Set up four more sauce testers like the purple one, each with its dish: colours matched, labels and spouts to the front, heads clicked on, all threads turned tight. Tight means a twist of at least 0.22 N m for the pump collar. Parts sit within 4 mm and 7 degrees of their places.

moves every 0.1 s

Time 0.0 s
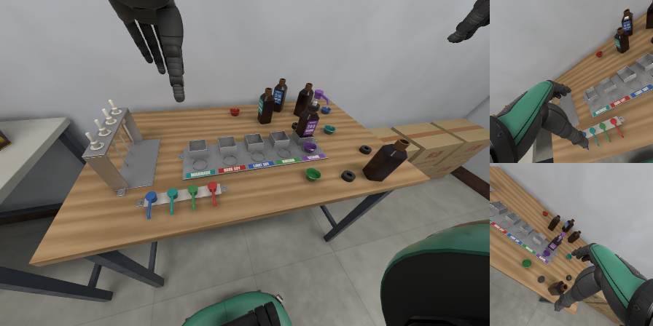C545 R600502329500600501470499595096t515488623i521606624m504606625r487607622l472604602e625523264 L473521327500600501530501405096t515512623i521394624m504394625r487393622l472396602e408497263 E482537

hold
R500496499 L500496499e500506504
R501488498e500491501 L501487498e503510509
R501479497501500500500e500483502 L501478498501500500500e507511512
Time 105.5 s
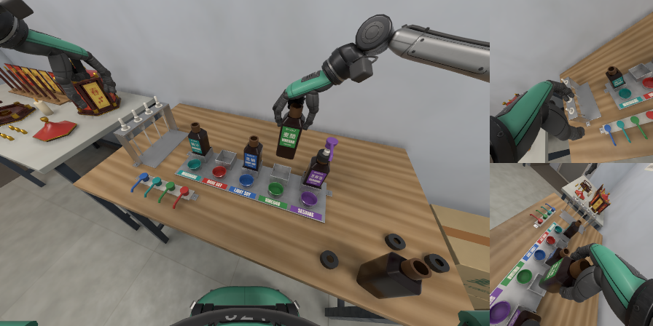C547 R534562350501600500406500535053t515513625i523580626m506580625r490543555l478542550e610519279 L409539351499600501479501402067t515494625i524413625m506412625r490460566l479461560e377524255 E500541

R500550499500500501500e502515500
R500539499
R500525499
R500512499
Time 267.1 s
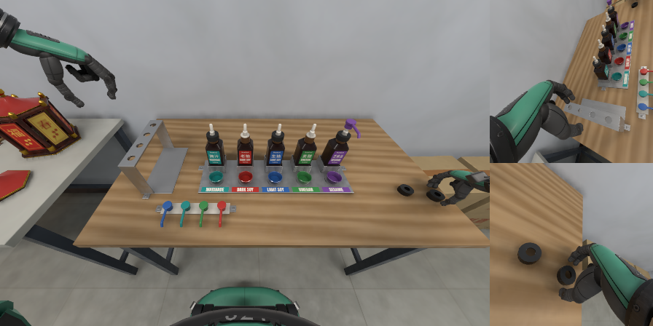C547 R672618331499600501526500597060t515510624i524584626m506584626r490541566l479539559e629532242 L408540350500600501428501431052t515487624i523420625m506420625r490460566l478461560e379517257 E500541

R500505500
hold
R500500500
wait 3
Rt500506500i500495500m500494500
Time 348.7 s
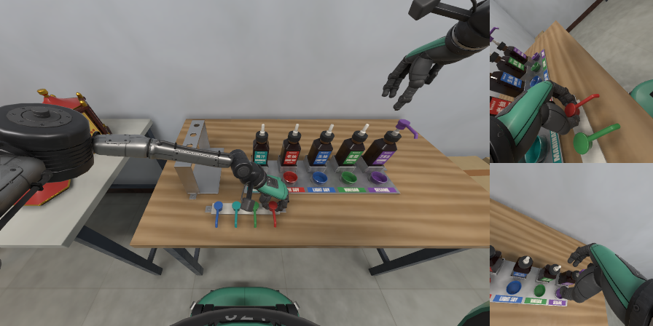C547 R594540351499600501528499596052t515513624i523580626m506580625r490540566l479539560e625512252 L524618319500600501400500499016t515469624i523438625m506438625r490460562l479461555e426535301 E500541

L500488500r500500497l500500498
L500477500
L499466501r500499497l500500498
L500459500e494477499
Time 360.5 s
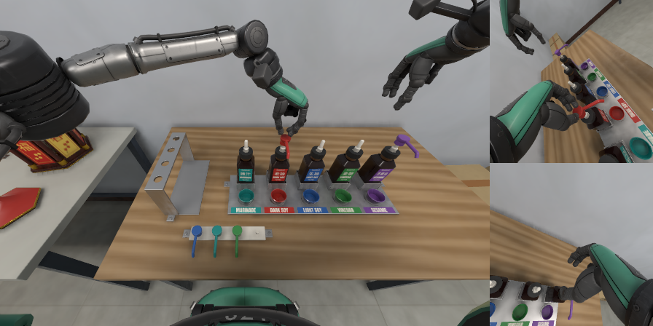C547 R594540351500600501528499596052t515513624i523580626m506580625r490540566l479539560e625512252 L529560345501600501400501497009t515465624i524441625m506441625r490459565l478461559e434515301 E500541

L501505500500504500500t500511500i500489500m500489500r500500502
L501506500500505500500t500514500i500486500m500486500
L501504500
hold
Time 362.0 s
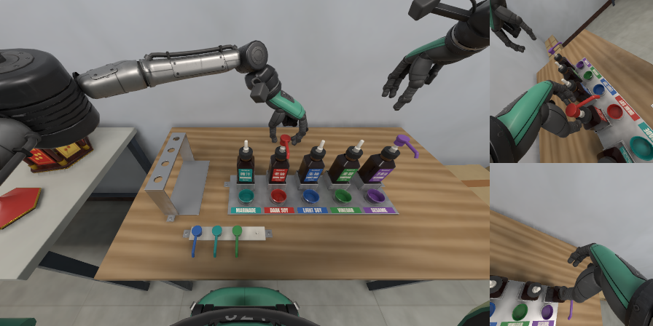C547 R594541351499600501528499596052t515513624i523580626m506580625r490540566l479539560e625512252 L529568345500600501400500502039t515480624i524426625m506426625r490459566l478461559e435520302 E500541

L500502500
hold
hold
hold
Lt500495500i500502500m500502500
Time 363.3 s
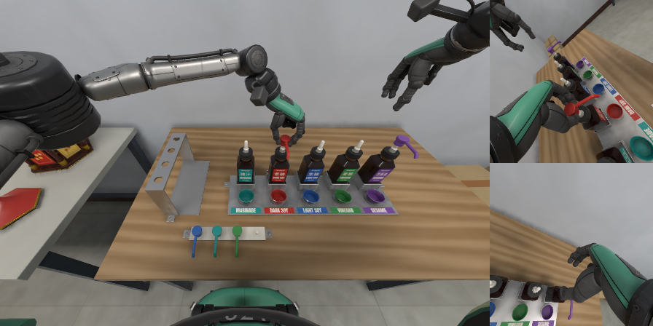C546 R594541351500600501528499596052t515513624i523580626m506580625r490540566l479539560e625512252 L529569345500600501400500502015t515467624i524437625m506436625r490460564l479461557e435520302 E500541

Lt501484495i499508498m500508497r500500497
Lt501485495i499507498r500500497l500500498
L500497500r500500497l500500498
L500495500r500500497l500499498
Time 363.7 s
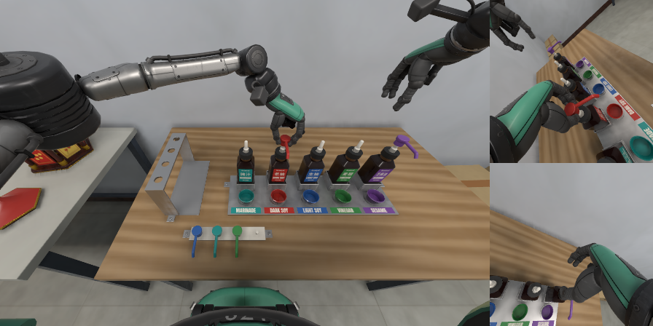C546 R594541351499600501528499596052t515513624i523580626m506580625r490540566l479539560e625512252 L529569345500600501400500502015t515467624i524437625m506436625r490460561l479461555e435520302 E500541

L500494500
L500494499t501483493i498508497m499510496r500499497l500499498
L500495499t501480493i498510497m499511496l500499498
Lt501478491m499512495l500499498
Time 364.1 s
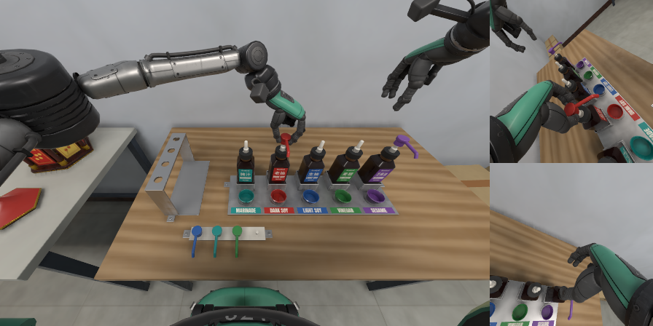C546 R594541351499600501528499596052t515513624i523580626m506580625r490540566l479539560e625512252 L529567345501600501400500502015t515467624i523437625m506436625r491459557l479459552e435519302 E500541

L500496499i499511497r499499499
Lr499499499l500499499
hold
L499498500500501500500
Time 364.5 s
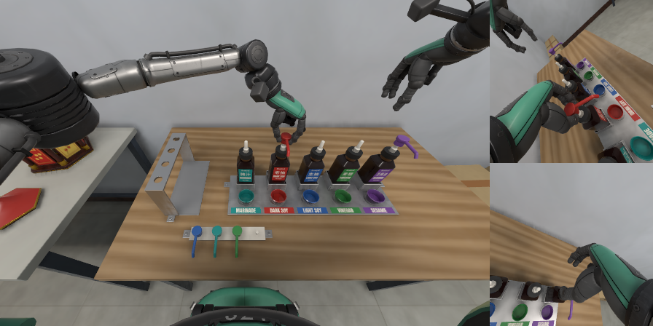C547 R594541351499600501528499596052t515513624i523580626m506580625r490540566l479539560e625512252 L529567345501600501400501502015t515467623i524438625m505436625r490458556l478458551e435519302 E500541

hold
hold
L499501499500497498500
L498503499499494495500
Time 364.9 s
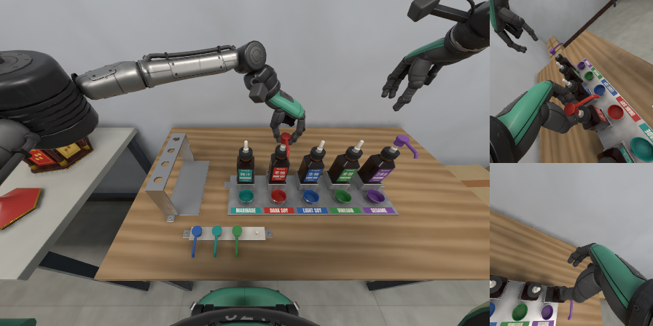C547 R594541351499600501528500596052t515513624i523580626m506580625r490540566l479539560e624512252 L529567345503600501400503500014t515467623i524438625m505436625r490458556l478458551e434520302 E500541

L498504499499493494500
L498503499500494494500
L499502498500496496500
L499500499
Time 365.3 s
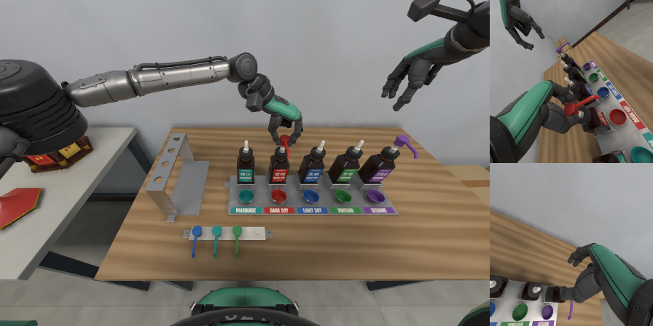C546 R594541351499600501528499596052t515513624i523580626m506580625r490540566l479539560e625512252 L529569345509600500401509493014t514467623i524438625m505436625r490458556l478458551e429522301 E500541

hold
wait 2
Rt500503500i500497500m500497500 L500501500t501484494i498507497m500509496r500499499
Rt500505500i500495500m500495500 Lt500495499i499503499m500503499r500499500
Ri500495500m500495500 Lt500501500i500499500m500499500r500501500
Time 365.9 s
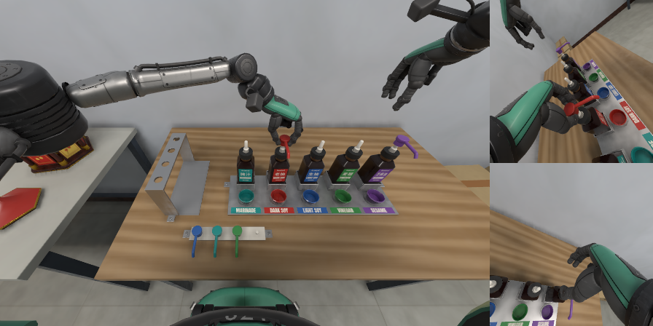C546 R594541351499600501528499596049t515515624i523579626m506579625r490540566l479539560e625512252 L529569345509600500401509493015t514467623i524438625m505436625r490458556l478458551e429522301 E500541

Rt500504500i500496500m500496500 L499501500t500501500m500499500r500501500
Rt501509499i500495499m500496499r500500499l500500499 Lt500501500i500498500m500498500
Rt500501500i500499500m500499500r501500500l500501500 Lt500502500i500498500m500498500
Rt501507499i500496499m500496499r500500499l500500499 Lt500507500i500494500m500495500r500500502l500501501
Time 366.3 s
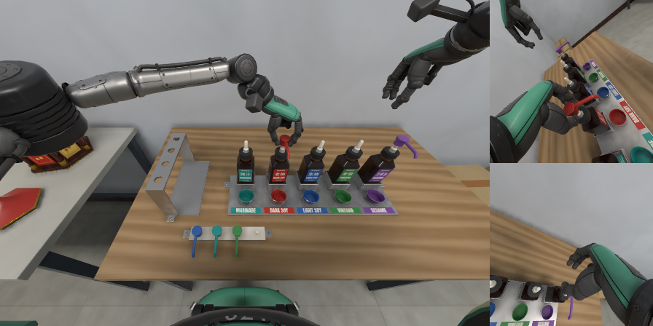C546 R594541351499600501528499596036t515522624i523572625m506573625r490540566l479539559e625512252 L529569345509600500401509493020t514469624i524435625m506433625r490458556l478458551e429522301 E500541

Rt500497500i500501500m500501500r500500501l500500501 Lt501510500i500490500m500490500r500501504
Lt501509501m501492500l501502505
Rm500502501 Li500496500m501498500r500501506l500501503
Ll501501505
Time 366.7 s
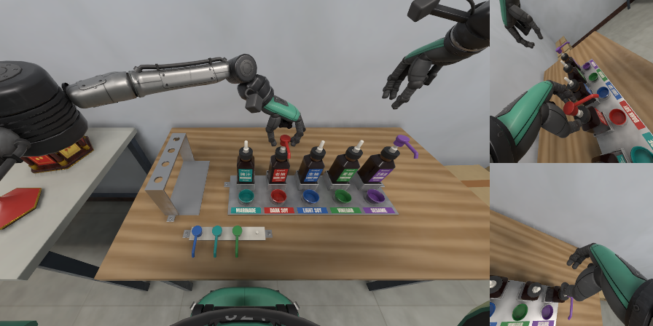C546 R594541351500600501528499596038t515521624i523573625m506573625r490540566l479539560e625512252 L529569345509600500401509493039t515479624i524426625m506424625r490459560l478460554e429522301 E500541

Rl500500499 Lr500500504l501501504
Lr500500502l501501504
Lr500500502l500500502
Ll500500501
hold
R499499499
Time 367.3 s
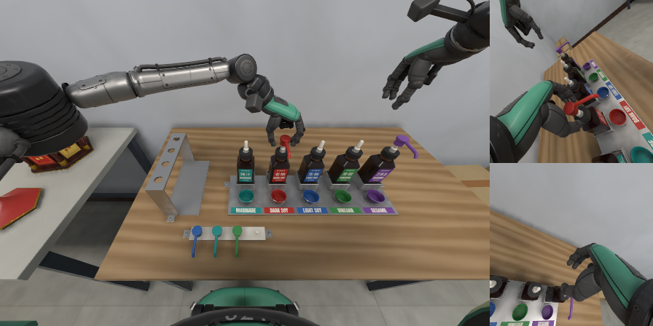C546 R594541351499600501528499596039t515520624i523573625m506574625r490540566l478539559e625512252 L529569345509600500401509493039t515480625i524426625m506426625r490460566l479461560e429522301 E500541

R493496497500497500500
R485492494500494500500 L500498499
R471496488500488500500 L500490499e499493499
R458502483500483500500 L499480500e500489499
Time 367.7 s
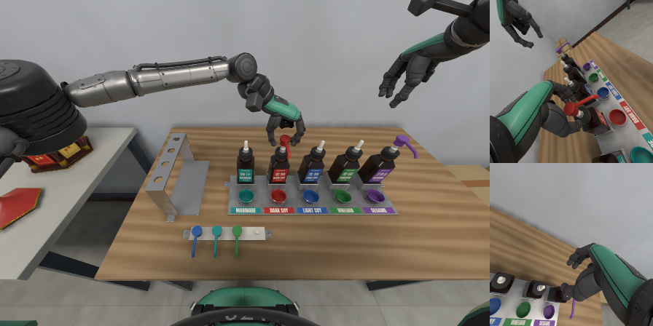C547 R588539348500600501520499598039t515520624i523573625m506574625r490540566l478539559e625512252 L529568344509600500401509493039t515480625i524426625m506426625r490460566l479461560e429521301 E500541

R451509479500480500500 L493468501500498500500e495485497
R449511479500479500500 L485460503500495500500e489479494
R448516478500478500500 L471462506500491500500
R448516478500478501500 L458470508500487501500
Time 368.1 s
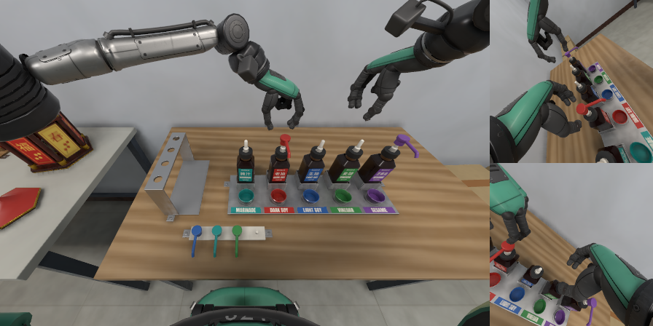C547 R567543340500600501491499600039t515520624i523573625m506574625r490540566l478539559e625512252 L523553346509600501401510486039t515480625i524426625m506426625r490460566l479461560e424513299 E500541

R448518479499479501500 L449479509500484501500
R448518479499479501500e495493510 L446484510499484501500e462488479
R449519479500479500500 L445488510499483501500e464489477
R450518479500479500500 L445490510499483502500e467493477
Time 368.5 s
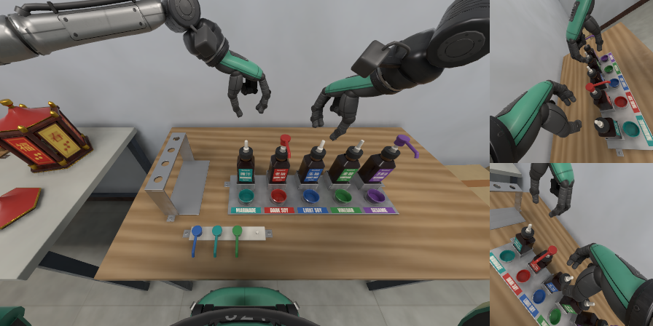C547 R546551331500600501461499592039t515520624i523573625m506574625r490540566l478539559e623510256 L501546350508600503407509464039t515480625i524426625m506426625r490460566l479461560e409509290 E500541

R450519479500479501500 L445493510499483502500e469498477
R450520480500479501500 L445494511499483502500e472499477
R450520480500479501500 L445495511499483502500e474499476
R450520480500479501500 L445495510500483501500e477499477
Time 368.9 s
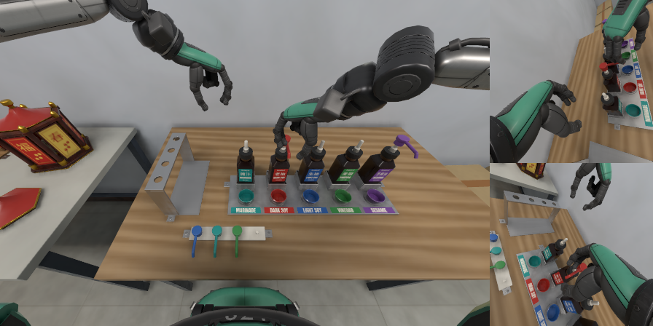C547 R526559323500600501436499577039t515520624i523573625m506574625r490540566l478539559e617506265 L478544354506600503419507442039t515480625i524426625m506426625r490460566l479461560e397508281 E500541

R450522479500479501500 L444496510499483501500e479502478
R451522480500480500500 L444496511499483501500e482501479
R451523480500480500500 L445497511499483502500
R451524481500480501500 L445496511499483502500
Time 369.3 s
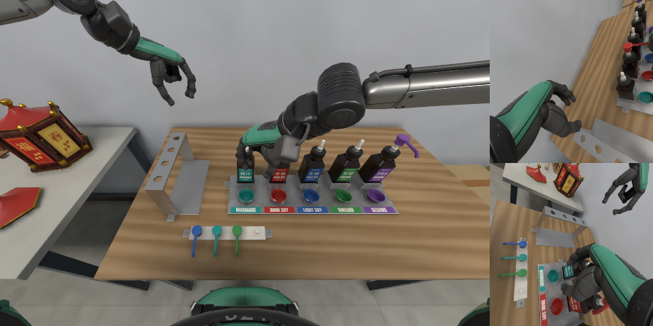C547 R505568314501600501417500555039t515520624i523573625m506574625r490540566l478539559e606504279 L455542358504600503435505424039t515480625i524426625m506426625r490460566l479461560e389509272 E500541

R452525481500480501500e463503533 L445497510499483501500
R453527482500480501500e459506532 L445497510499483501500
R454529482500481501500e457510530 L444497511499482501500
R455531482500482501500 L445497511499482501500
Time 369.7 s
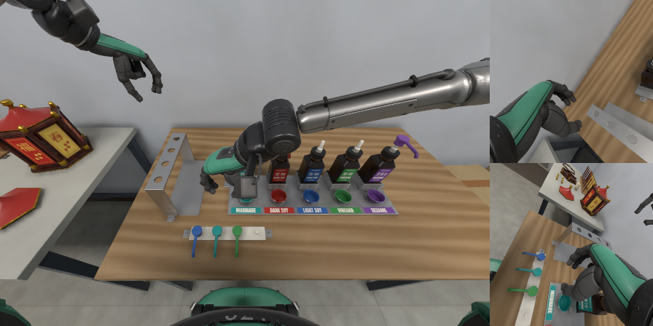C546 R486579307500600500404500529039t515520624i523573625m506574625r490540566l478539559e590507292 L433541362503600502456503410039t515480625i524426625m506426625r490460566l479461560e384511266 E500541

R458534483501483500500 L447497510499483501500
R460537485501483500500 L451496509499485501500
R466541487500486501500e460524516 L461497507499488501500
R473542490500489501500 L473499505499492501500
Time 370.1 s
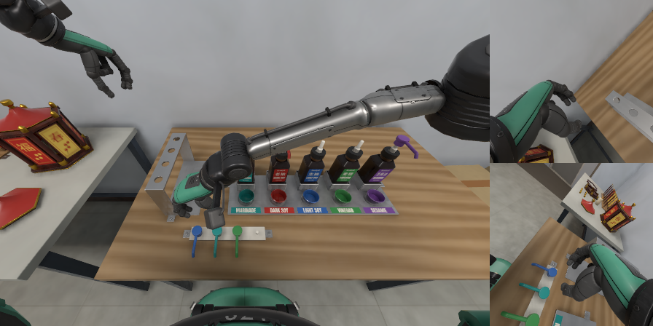C546 R470595300500600500400500507039t515520624i523573625m506574625r490540566l478539559e573516301 L413540366502600501476502403039t515480625i524426625m506426625r490460566l479461560e383512264 E500541

R484535494501493501500 L487499503500496501500
R493527497 L496500501
R498514500
R500506501500500500500
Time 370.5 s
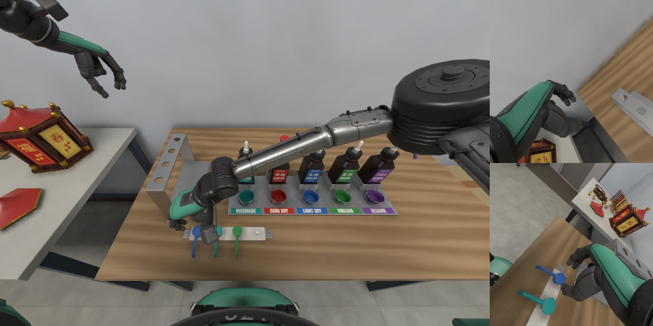C546 R465606298500600501400500500039t515520624i523573625m506574625r490540566l478539559e566523303 L409541367501600501479501402039t515480625i524426625m506426625r490460566l479461560e383512264 E500541

hold
hold
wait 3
R501500500 L501499500
hold
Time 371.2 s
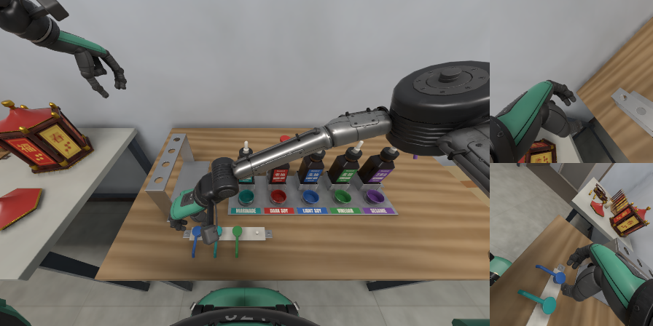C546 R465607299500600500400500500039t515520624i523573625m506574625r490540566l478539559e566523303 L409541367501600501479501402039t515480625i524426625m506426625r490460566l479461560e383512264 E500541

hold
R500499500
hold
R500500500
R501506500
R502513499
R502521499
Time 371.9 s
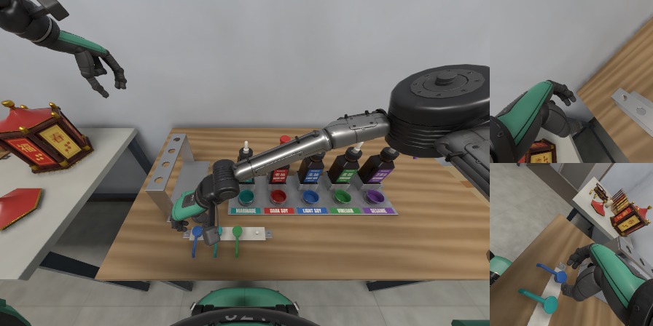C546 R466609299500600500400500500039t515520624i523573625m506574625r490540566l478539559e566525303 L409541367501600501479501402039t515480625i524426625m506426625r490460566l479461560e383512264 E500541

R501525499500499501500
R501523500e501523500
R501517500e503521500
R500510500e502514500
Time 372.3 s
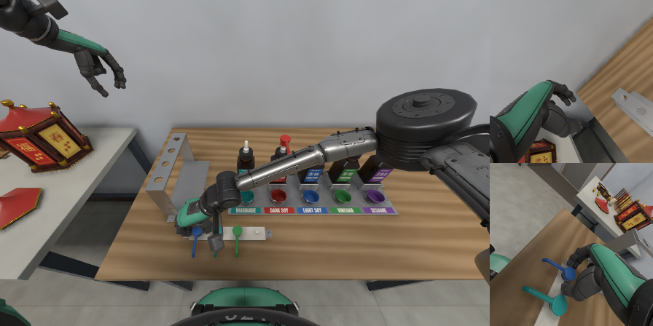C547 R466617298499600500400499499039t515520624i523573625m506574625r490540566l478539559e566532303 L409540367501600501479501402039t515480625i524426625m506426625r490460566l479461560e383512264 E500541

R500504500
hold
hold
hold
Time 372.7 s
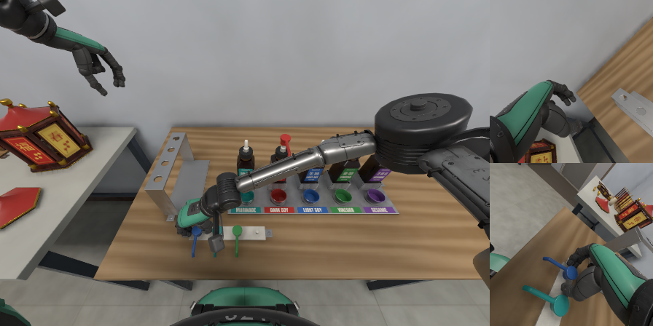C547 R466618298499600500400499499039t515520624i523573625m506574625r490540566l478539559e566533303 L409539367501600501479501402039t515480625i524426625m506426625r490460566l479461560e383512264 E500541

hold
Rt500502501i500498501m500497500
Rt500508501i500493501m500491500
Rt500511500i500488500m500488500
Rt500511500i500493500m500494500
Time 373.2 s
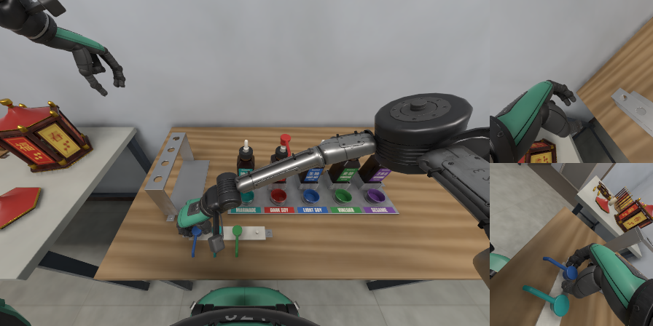C547 R466618298499600500400499499025t515526625i524566626m506566626r490540566l478539559e566533303 L409540367501600501479501402039t515480625i524426625m506426625r490460566l479461560e383512264 E500541

Rt500505500i500494500m500495500
Rt500502499i500497499m500497499
Rt501512496i499492497m499492497r500500497l500500498
Rt502522492i498488496m499489495l501500497
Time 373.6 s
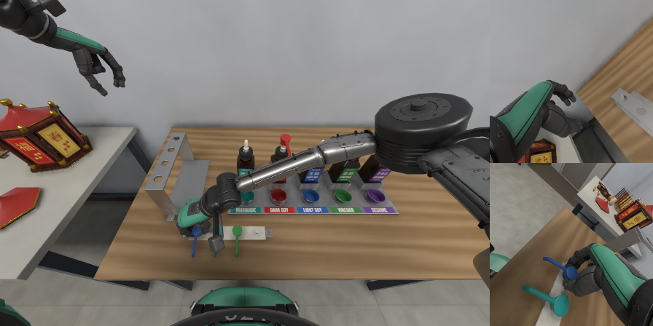C547 R466618298499600500400499499018t515529624i524562625m506562625r490540566l478539559e566533303 L409540367501600501479501402039t515480625i524426625m506426625r490460566l479461560e383512264 E500541

Rt503524491i498488496m499488495r500500497
Rt502524491i498487496m500488495r500500497l501501497
R500498500i498486495r500500497
R500492500r500500497l500501498
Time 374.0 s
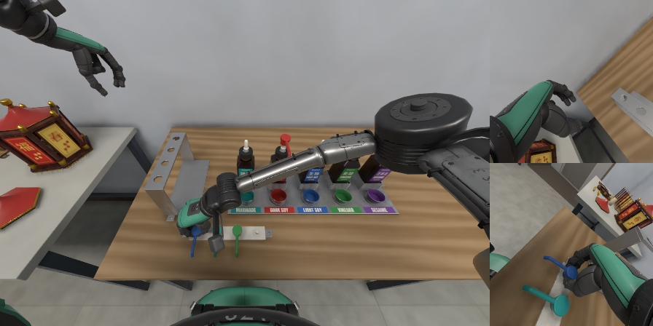C547 R466618298499600500400499499016t515531624i524562625m506562625r490540561l479540555e566533303 L409540367501600501479501402039t515480625i524426625m506426625r490460566l479461560e383512264 E500541

R500483500m499487494r500500497l500500498
R500470500
R502460501r500501497l500501498
R508453504
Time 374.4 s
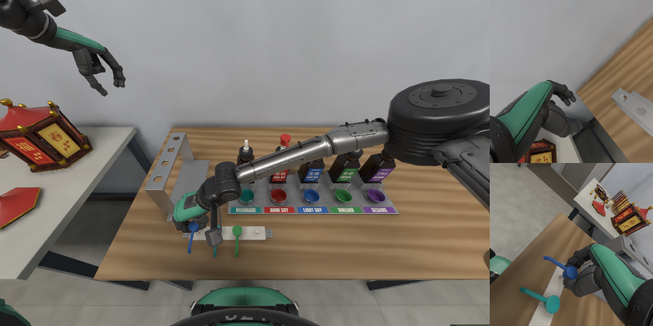C547 R466607298499600500400499499015t515531624i524561625m506561625r490540558l479540553e569527303 L409540367501600501479501402039t515480625i524426625m506426625r490460566l479461560e383512264 E500541

R516451508e523470493
R524452512r499501499l500501499e530474490
R530455515
R536462517
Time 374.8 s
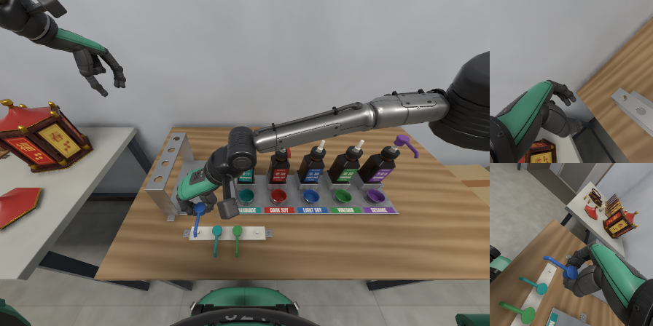C547 R475588303499600501400499499015t515531624i524561625m506561625r490541557l478542551e580517299 L409540367501600501479501402039t515480625i524426625m506426625r490460566l479461560e383512264 E500541

R539464520r500502499
R542468521
R543470522e534496479
R544472522
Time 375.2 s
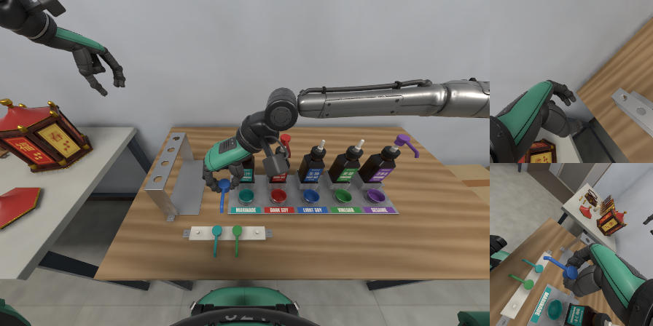C547 R491574311499600501400499499015t515531624i524561625m506561625r490543556l478542551e596516291 L409540367501600501479501402039t515480625i524426625m506426625r490460566l479461560e383512264 E500541

R544473523
R545475524
R546477524
R547478524e518500482
